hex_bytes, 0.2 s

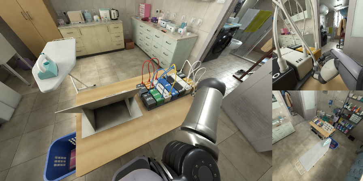R 464 567 487, -41 56 72, 81 -14 57, 2, tips 14 28 90, 15 48 92, 5 38 53, -8 36 47. Base. Head -28 48. Camera 1383, 0 74 67, 100 0 0

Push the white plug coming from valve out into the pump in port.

9256EA7307688A18FBFFF800800800800800800800800800800800800800800800800800
